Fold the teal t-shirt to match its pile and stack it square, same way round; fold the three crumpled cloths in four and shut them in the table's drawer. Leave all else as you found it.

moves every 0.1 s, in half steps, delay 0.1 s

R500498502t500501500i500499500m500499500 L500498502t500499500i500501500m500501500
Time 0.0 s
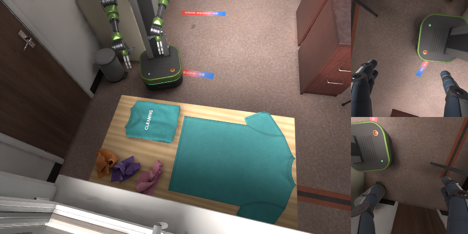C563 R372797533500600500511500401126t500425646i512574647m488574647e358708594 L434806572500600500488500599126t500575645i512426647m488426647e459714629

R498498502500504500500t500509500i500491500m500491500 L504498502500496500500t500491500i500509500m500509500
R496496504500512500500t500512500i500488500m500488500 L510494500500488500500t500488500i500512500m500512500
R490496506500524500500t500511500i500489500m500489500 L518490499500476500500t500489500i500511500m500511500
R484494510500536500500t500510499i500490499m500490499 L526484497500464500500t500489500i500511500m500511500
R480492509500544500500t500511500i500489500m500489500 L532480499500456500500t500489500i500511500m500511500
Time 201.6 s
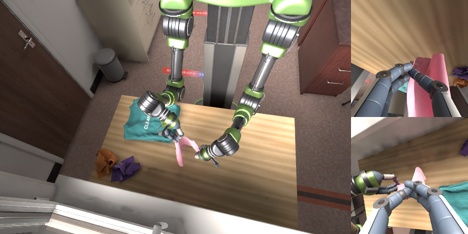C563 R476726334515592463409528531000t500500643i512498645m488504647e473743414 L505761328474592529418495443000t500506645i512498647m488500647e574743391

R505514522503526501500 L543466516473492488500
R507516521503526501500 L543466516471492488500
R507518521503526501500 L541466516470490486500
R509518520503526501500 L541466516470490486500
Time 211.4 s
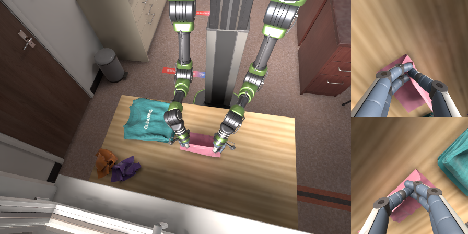C563 R481781346498600493442505582000t500500643i512498645m488504647e487747448 L531780337497598482427486434000t500505645i512497647m488499647e588748431

R510524539 L512524545484504503500
R510526539502500499500 L511526543484502503500
R510528539 L509528543486504502500
R507530537 L509530541486502502500
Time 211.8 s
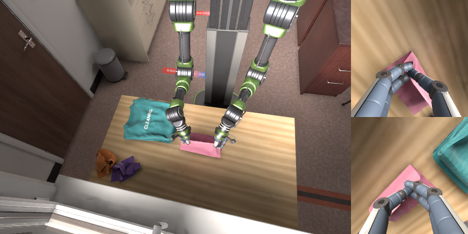C563 R483784353499600494443504582000t500500643i512498645m488504647e488748454 L533784344494596474426478436000t500505645i512497647m488499647e594750442

R507532536502500499500 L509530541486504502500
R506532534 L510532539486502502500
R506534534504500501500 L509534537488504502500
R508536531504500501500 L509536535490502501500
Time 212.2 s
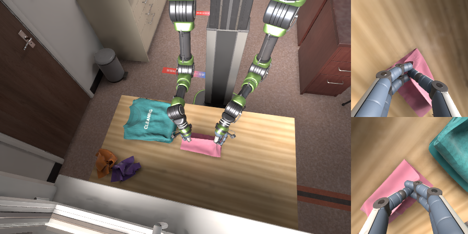C563 R484790359499600495443504582000t500500643i512498645m488504647e489750460 L534789350493594467425473440000t500505645i512497647m488499647e599751451

R508538531506500498500 L508536533490502501500
R507538529504500499500 L506536534490502501500
R508540531504500499500 L506536534490504501500
R507538529504500499500 L508534533490504501500
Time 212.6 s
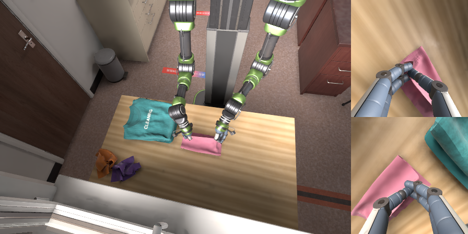C563 R485796364500600498443502582000t500500643i512498645m488504647e490750464 L535795355492592461425469442000t500505645i512497647m488499647e604751457

R506532525 L507530529490502501500
R504524520 L505524522492502502500
R502514512502500499500 L502514514
L502506508
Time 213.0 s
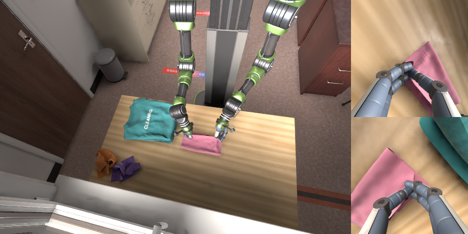C563 R486802368500600499443501582000t500500643i512498645m488504647e491751468 L536801360491589456424465445000t500505645i512498647m488499647e608750462

hold
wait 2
Rt500525483 Li500526485
Rt500517489i500489493m500483490 Lt500479487i500518489m500516490
Rt500499498i500505499m500499497 Lt500497496i500500496m500499497
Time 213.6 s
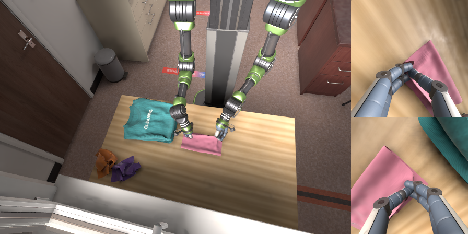C563 R486803369500600500443500582000t500500643i512498645m488504647e491751468 L536801361490589456424465446000t500505645i512497647m488499647e608750463

Rt500484502i500517502m500512500 Lt500512500i500487499m500485499
Rt500481503i500517502m500515501 Lt500515501i500484500m500483500
Rt500484503 Lt500516503i500484501m500483501
Rm500506500 Lt500507502i500493501m500492501
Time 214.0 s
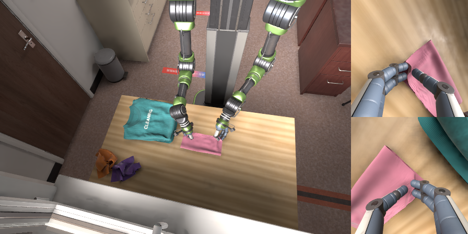C563 R486803369500600500443500582011t500485645i512513646m488514647e491751468 L536801361490589456424465446013t500516645i512486646m488486646e608750463

Ri500503500m500502500 Lt500501500m500498500
Lt500499500i500501500m500501500
hold
Lm500501500
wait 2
R501480502 L501486502503504497500
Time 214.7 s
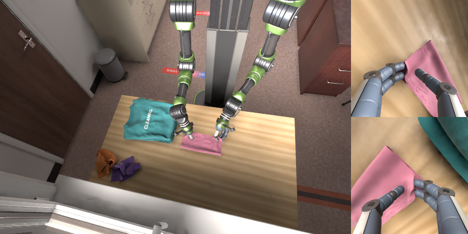C563 R486803369500600500443500582020t500481645i512518647m488518647e491751468 L536801361490589456424465446021t500520646i512482647m488482646e608750463

R501460502 L501474504506508494500
R491432499499500503500 L503458501512512490500
R479418494499502503500 L502454499515518487500
R463416488499504503500 L500460494517526486500
